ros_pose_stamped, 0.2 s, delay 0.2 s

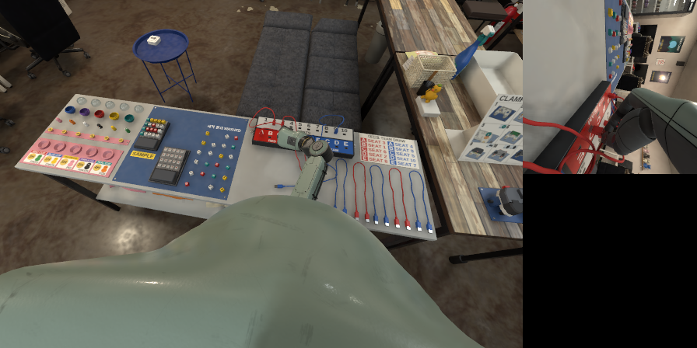R 724 30 81, 82 4 -57, -5 100 0, 0, tips 20 48 148, 22 67 149, 8 53 83, -13 48 74. Base. Camera 92 15 861, 46 10 -88, 23 -97 0
pose: {position: {x: 0.7241, y: 0.0303, z: 0.0811}, orientation: {x: -0.021, y: 0.885, z: 0.010, w: 0.464}}
gripper: {position: 0.0000}
thumb: {thumb_x: 0.0199, thumb_y: 0.0477, thumb_z: 0.1478}
index: {index_x: 0.0219, index_y: 0.0672, index_z: 0.1495}
middle: {middle_x: 0.0081, middle_y: 0.0525, middle_z: 0.0835}
ring: {ring_x: -0.0134, ring_y: 0.0483, ring_z: 0.0739}
base: {forward: 0.0000, left: 0.0000, turn_left: 0.000}

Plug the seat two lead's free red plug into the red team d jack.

pose: {position: {x: 0.7231, y: 0.0287, z: 0.0673}, orientation: {x: -0.022, y: 0.886, z: 0.009, w: 0.463}}
thumb: {thumb_x: 0.0214, thumb_y: 0.0616, thumb_z: 0.1428}
index: {index_x: 0.0248, index_y: 0.0525, index_z: 0.1445}
middle: {middle_x: 0.0081, middle_y: 0.0526, middle_z: 0.0772}
ring: {ring_x: -0.0134, ring_y: 0.0495, ring_z: 0.0694}
base: {forward: -0.0001, left: 0.0000, turn_left: 0.000}
